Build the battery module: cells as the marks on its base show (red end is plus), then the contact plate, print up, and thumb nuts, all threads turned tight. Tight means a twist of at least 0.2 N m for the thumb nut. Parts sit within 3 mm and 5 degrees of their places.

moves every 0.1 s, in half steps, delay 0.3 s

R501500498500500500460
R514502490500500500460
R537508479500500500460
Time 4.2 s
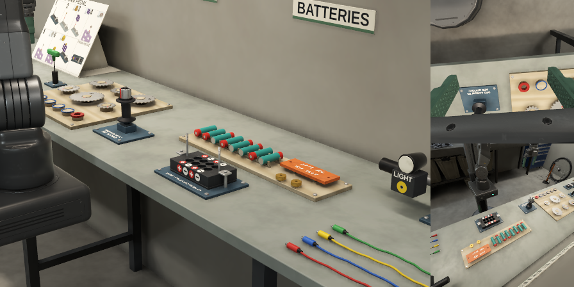C520 R365600735500600500439500579110e379508650

R563516465500500500460
R587522452501500498460
R603526443503500499473
R611528437503500499500
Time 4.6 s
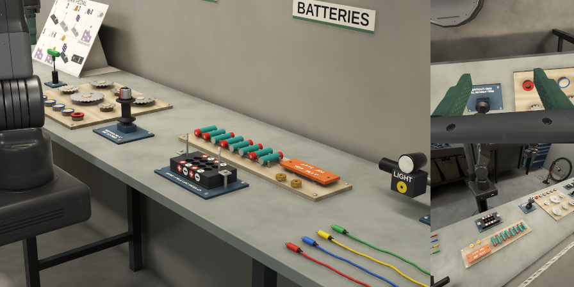C520 R373602731500600500439500579058e382507646

R616530437
R616532437501500496500
R616532435
R616530435501500496500
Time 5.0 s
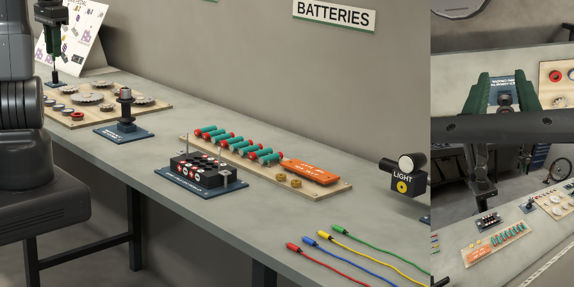C520 R393608720500600501439499579031e386505639

R618530436
R618530436500500494500
R616532437
R616530437501500496500
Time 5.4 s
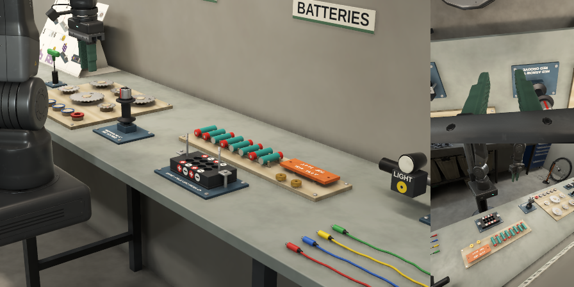C520 R418615706501600503439499579031e389505633

R616530437501500496500
R615530439
R600526446
R581522457
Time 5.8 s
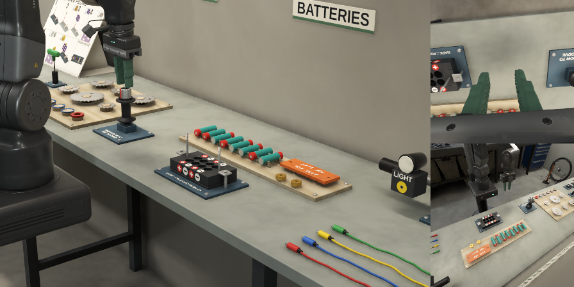C520 R444622692503600504439499579031e393505635

R552514474
R521504488
hold
R498498499501500498500
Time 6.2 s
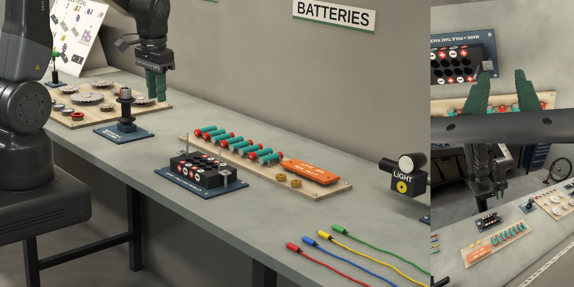C520 R463627681504600504439499579031e402506641

R500500500
hold
R515508499501500498500
R539518499501500496500
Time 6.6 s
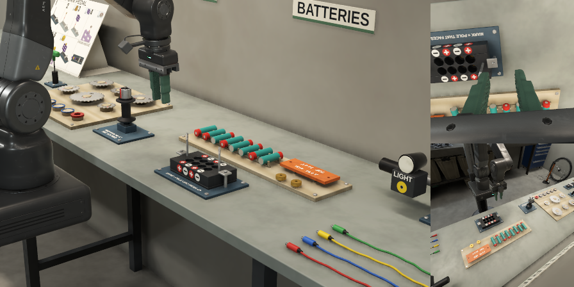C520 R465627680505600504439500579031e404507641

R568532499504500495500
R594544497506500494500
R615554494508500490500
R625556495508500488500
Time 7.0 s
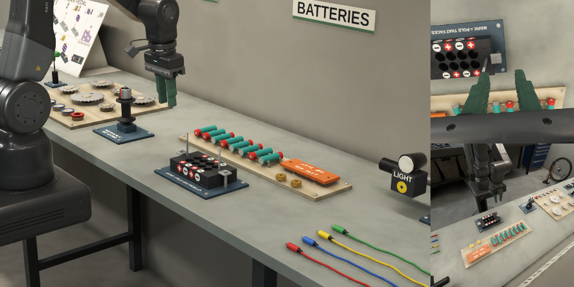C520 R471630680507600505439500579031e407508643

R627558494509500486500
R627558494510500484500
R623558495512500485500
R614556496512500485500
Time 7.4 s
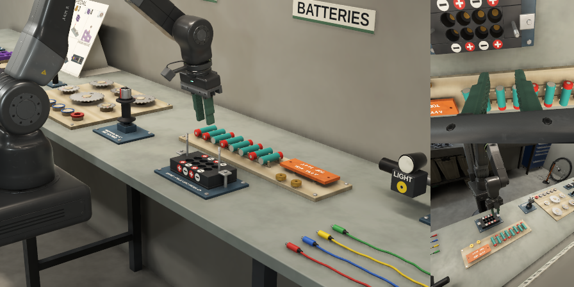C520 R496642679514598511439500579031e426515652

R591550496509500486500
R563540497506500489500
R534524499505500493500
R511510500
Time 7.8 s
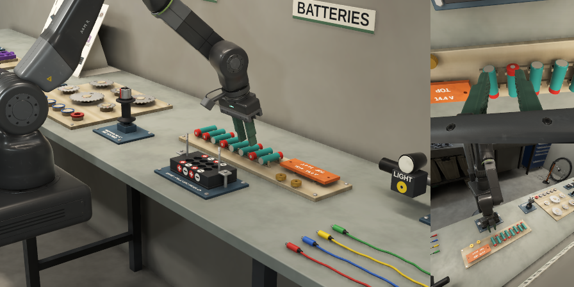C520 R522655678523595519439500579031e447527656

hold
hold
hold
hold
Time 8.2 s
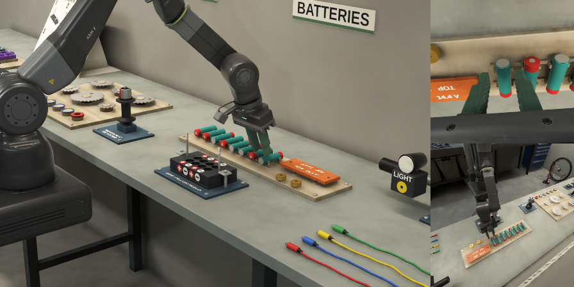C520 R529660677527594521439500579031e455533656

hold
R496496501
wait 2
R498500499
R498514499
R498528499
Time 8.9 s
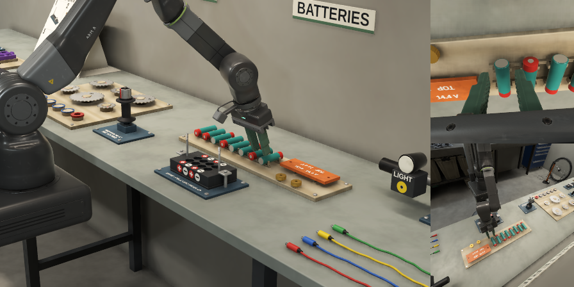C520 R529660678527594521439500579031e454533656

R498532499
R498526499
R496518499
R498510499500500500478
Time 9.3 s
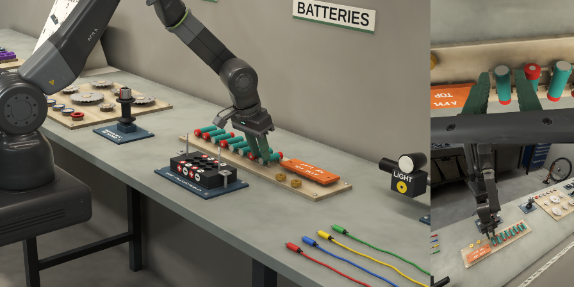C520 R529664678527594521439500579031e456535657

hold
hold
hold
hold
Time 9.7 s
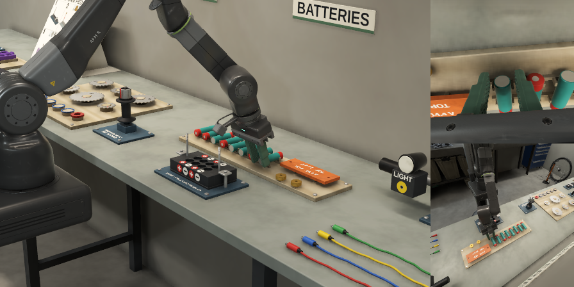C520 R528668678527594521439500579031e459537658

hold
R496494499
R491476497497500501500
R483458494492498504500
R472448488476490515500
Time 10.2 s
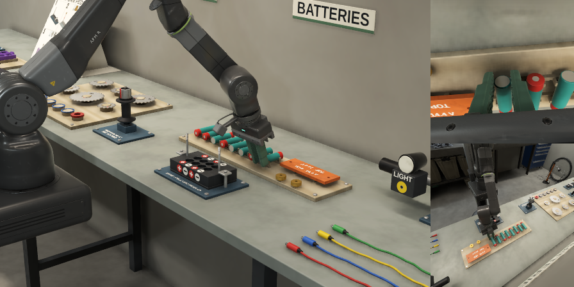C520 R528668678527594521439500579020e459537658

R464448481458482528500
R459452477446480534500
R456456474441478536500
R454460473438476537500
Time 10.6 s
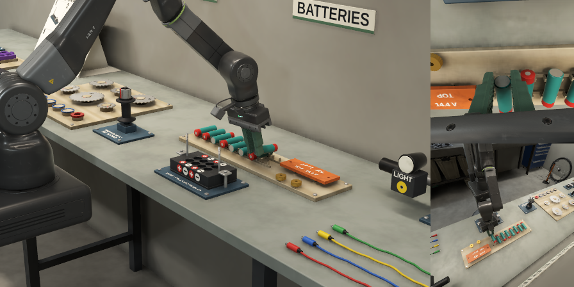C520 R523658675514599505432506574020e453532658

R455464471438476537500
R453468471440478538500
R451470470439478540500
R450474467437476539500
